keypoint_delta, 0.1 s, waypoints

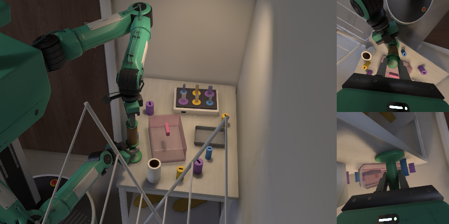R -106 1280 1029, 55 48 69, -78 -1 63, 29. L -108 1098 1024, 0 100 0, -28 0 96, 31. Base. Camera 1334, 2 72 70, 100 -3 0

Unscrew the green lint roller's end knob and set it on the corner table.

R499501501478500517522500482 L500500501497499461504499537 B500500500
